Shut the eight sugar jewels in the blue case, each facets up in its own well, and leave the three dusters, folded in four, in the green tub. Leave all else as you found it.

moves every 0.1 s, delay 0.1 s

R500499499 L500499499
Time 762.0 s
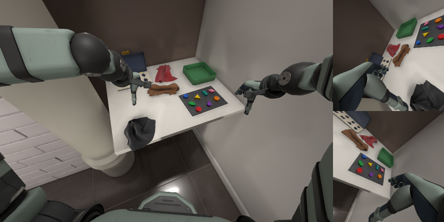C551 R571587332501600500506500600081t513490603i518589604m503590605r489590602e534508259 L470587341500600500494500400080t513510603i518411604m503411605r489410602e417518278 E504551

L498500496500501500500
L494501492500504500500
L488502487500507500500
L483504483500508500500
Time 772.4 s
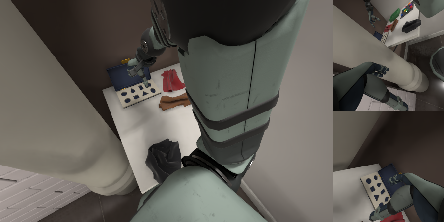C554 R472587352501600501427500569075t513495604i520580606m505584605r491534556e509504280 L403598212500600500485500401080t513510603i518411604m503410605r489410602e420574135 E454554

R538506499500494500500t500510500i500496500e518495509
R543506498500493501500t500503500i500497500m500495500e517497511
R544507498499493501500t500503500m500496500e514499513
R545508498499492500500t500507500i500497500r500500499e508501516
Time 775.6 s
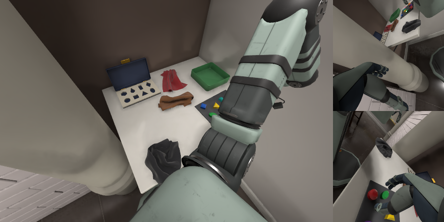C554 R571619333500600500401500486049t513509605i520571606m505570605r491534555e558525323 L403598212500600500485500401080t513510603i518411604m503410605r489410602e419574135 E454554

R496510499
R495512499
R495513499
R495512499
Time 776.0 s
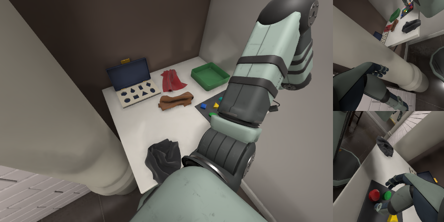C554 R569623333500600500401500486049t513509605i520571606m505570605r491534555e558527326 L403598212500600500485500401080t513510603i518411604m503410605r489410602e419574135 E454554

R496510499
R497508499
R498505499
hold
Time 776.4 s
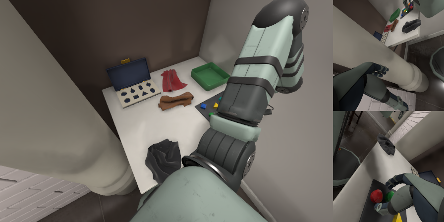C554 R567628333500600500401500486049t513509605i520571606m505570605r491534555e558529328 L403598212500600500485500401080t513510603i518411604m503410605r489410602e419574135 E454554

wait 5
R501499499
hold
hold
hold
R501502499
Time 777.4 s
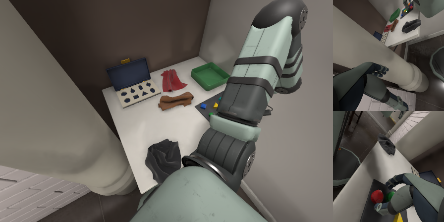C554 R567628333500600500401500486049t513509605i520571606m505570605r491534555e558530328 L403598212500600500485500401080t513510603i518411604m503410605r489410602e419574135 E454554

R501504499
R501505499
R501505499
R501505499
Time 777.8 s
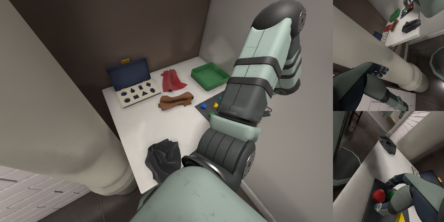C554 R567630332500600500401500486049t513509605i520571606m505570605r491534555e558531329 L403598212500600500485500401080t513510603i518411604m503410605r489410602e419574135 E454554

R501505499
R501504499
R501502499
R501501499
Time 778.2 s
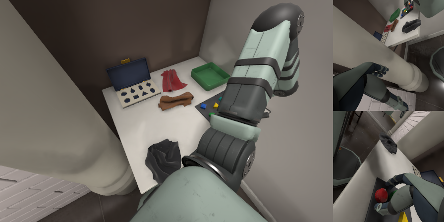C554 R567632332500600500401500486049t513509605i520571606m505570605r491534555e559532329 L403598212500600500485500401080t513510603i518411604m503410605r489410602e419574135 E454554

R501501499
R500501500
R500501500
R501502499
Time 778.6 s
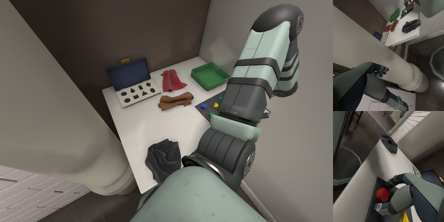C554 R567633332500600500401500486049t513509605i520571606m505570605r491534555e559533330 L403598212500600500485500401080t513510603i518411604m503410605r489410602e419574135 E454554

R501502499
hold
R500501500
hold
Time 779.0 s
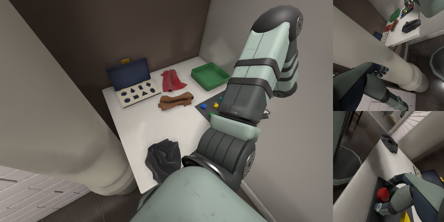C554 R568633332500600500401500486049t513509605i520571606m505570605r491534555e560533330 L403598212500600500485500401080t513510603i518411604m503410605r489410602e419574135 E454554

R500501499
R500502499
hold
R501500499
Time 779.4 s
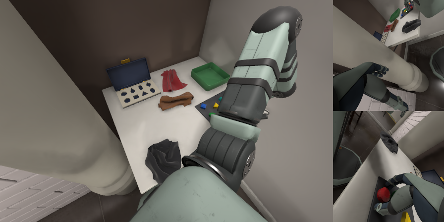C554 R567634332500600500401500486050t513508605i520571606m505570605r491534555e560533330 L403598212500600500485500401080t513510603i518411604m503410605r489410602e419574135 E454554

hold
Rt500499500
R500500500m500501500
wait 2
R501498500t499501500i500499500m500499500
R501497499t499504500i500496500m500495500
hold
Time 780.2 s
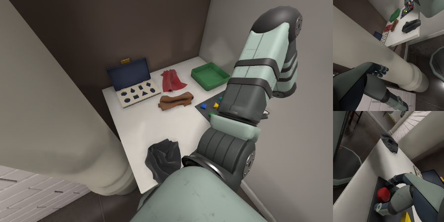C554 R568634332500600500401500486050t513508605i520571606m505571605r491534555e560533330 L403598212500600500485500401080t513510603i518411604m503410605r489410602e419574135 E454554

R500499499t500504500i500496500m500495500
Rt500504500i500495500m500495500
Rt500504500i500495500m500495500
Rt500504500i500495500m500495500
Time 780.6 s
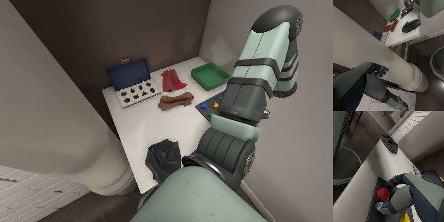C554 R568633332500600500401500486040t512513605i520566606m505564605r491534555e560533330 L403598212500600500485500401080t513510603i518411604m503410605r489410602e419574135 E454554

Rt500504500i500494500m500495500
Rt500505500i500494500m500495500
Rt500505500i500494500m500495500
Rt500501500i500499500m500497500
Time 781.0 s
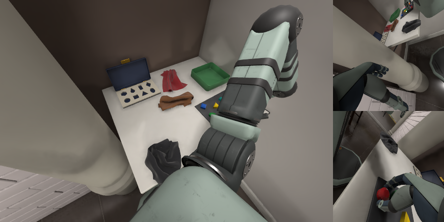C554 R568633332500600500401500486029t512517605i520559606m505558605r491534555e560533330 L403598212500600500485500401080t513510603i518411604m503410605r489410602e419574135 E454554

Rt501505499i500497499m500498499
Rt501506499m500499499r500500498
Rt501508499i500496499m500498499
Rt500507499m500497499r500500498
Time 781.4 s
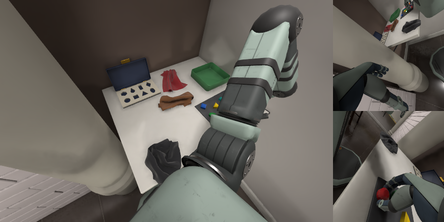C554 R568633332500600500401500486027t513518605i520558605m505557605r491534554e560533330 L403598212500600500485500401080t513510603i518411604m503410605r489410602e419574135 E454554

Rr500500498
hold
hold
R500494500
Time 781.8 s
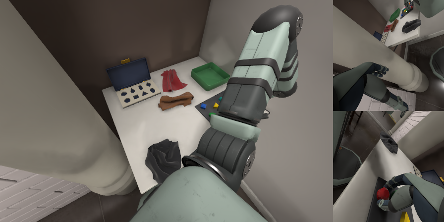C554 R568633332500600500401500486027t512518605i520557605m505557605r491534552e560533330 L403598212500600500485500401080t513510603i518411604m503410605r489410602e419574135 E454554

R500488500
R498483501
R495479502500501500500
R490477505500502500500
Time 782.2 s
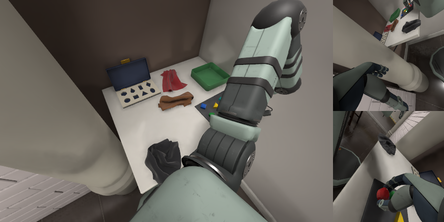C554 R567628333500600500401500486027t512518605i520557605m505557605r491534552e558530328 L403598212500600500485500401080t513510603i518411604m503410605r489410602e419574135 E454554

R485476509500502500500
R480478512500502500500
R476482515500503500500
R472485518500504501500
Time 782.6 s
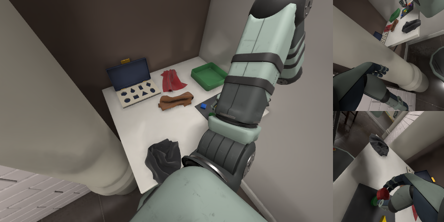C554 R559618337501600500401500490027t512518605i520557605m505557605r491534552e551523324 L403598212500600500485500401080t513510603i518411604m503410605r489410602e419574135 E454554

R470486518500505501500
R469488518500505500500t502506499r500501499
R469489517500504500500
R467491515501504500500
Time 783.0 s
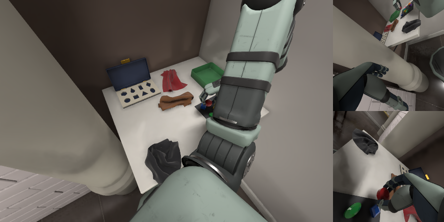C554 R546612346500600500400500497027t513518605i520557605m505557605r491535551e544517321 L403598212500600500485500401080t513510603i518411604m503410605r489410602e419574135 E454554

R466493513501504500500
R465495510500504501500
R465497509500504501500
R464499507500504500500
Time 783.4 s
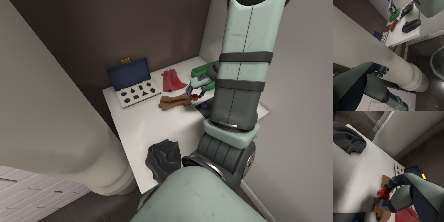C554 R530610351500600500400500503027t513518605i520557605m505557605r491535551e536515319 L403598212500600500485500401080t513510603i518411604m503410605r489410602e419574135 E454554

R464500506500504500500
R463500506500504501500
R463500506501503501500
R463500506501503500500
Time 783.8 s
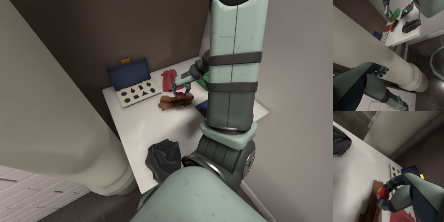C554 R514610355500600500400500509027t513518605i520557605m505557605r491535551e527514317 L403598212500600500485500401080t513510603i518411604m503410605r489410602e419574135 E454554

R463500507500504500500t499506499
R464500507500504500500
R464500506500504501500
R463500506501504501500
